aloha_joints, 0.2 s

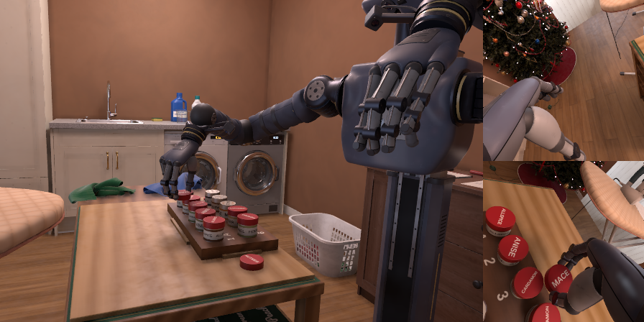R joints 17 65 -15 115 62 -66 13, 500 -337 108, 1 1 -100, 95 31 1, 41, tips 15 18 124, 23 75 125, 6 74 125, -9 41 57, -21 40 52. L joints 87 53 -62 112 66 -93 53, 545 225 302, 0 0 -100, -100 0 0, 96, tips 15 12 123, 21 -106 124, 4 -106 125, -13 -107 122, -28 -104 102. Torso joints 632. Base. Camera 956 428 334, -64 -75 -16, -76 65 4
[1.513, 0.919, -1.090, 1.956, 1.157, -1.623, 0.925, 1.00, 0.015, 0.012, 0.123, 0.021, -0.106, 0.124, 0.004, -0.106, 0.125, -0.013, -0.107, 0.122, -0.028, -0.104, 0.102, 0.300, 1.131, -0.268, 2.012, 1.075, -1.153, 0.220, 0.43, 0.015, 0.018, 0.124, 0.023, 0.075, 0.125, 0.006, 0.074, 0.125, -0.009, 0.041, 0.057, -0.021, 0.040, 0.052, 0.632, 0.000, 0.000, 0.000]

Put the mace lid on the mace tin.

[1.513, 0.919, -1.090, 1.956, 1.156, -1.623, 0.925, 1.00, 0.015, 0.012, 0.123, 0.021, -0.106, 0.124, 0.004, -0.106, 0.125, -0.013, -0.107, 0.122, -0.028, -0.104, 0.102, 0.142, 1.222, -0.186, 2.176, 1.062, -1.112, 0.353, 0.27, 0.020, 0.062, 0.107, 0.021, 0.051, 0.119, 0.005, 0.052, 0.117, -0.010, 0.042, 0.056, -0.021, 0.040, 0.052, 0.632, 0.000, 0.000, 0.000]
